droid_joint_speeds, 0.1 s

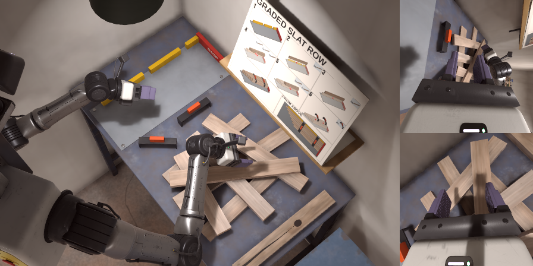R joints 10 29 -11 97 -19 -83 -109, 517 -466 120, 41 -68 -61, -86 -52 0, 72. L joints 33 3 -44 88 43 -49 -145, 566 -121 216, 43 -78 -45, -36 -61 71, 34. Torso joints 505. Camera -183 -640 1800, 38 18 -91, 36 -93 -3

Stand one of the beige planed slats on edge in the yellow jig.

[-0.12, 0.07, 0.09, -0.04, 0.03, 0.08, 0.08, 0.23, 0.00, 0.00, 0.00, 0.01, -0.01, -0.01, 0.01, 0.64, 0.000]
